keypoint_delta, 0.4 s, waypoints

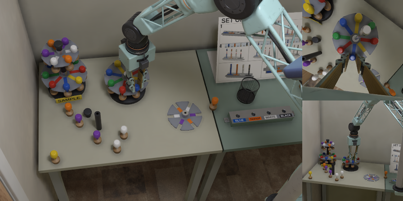R 0 1388 1035, 0 100 0, 84 0 54, 28. Camera 2296, 4 82 57, 100 -5 0

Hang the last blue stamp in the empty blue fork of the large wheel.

R485501493499499507497500491
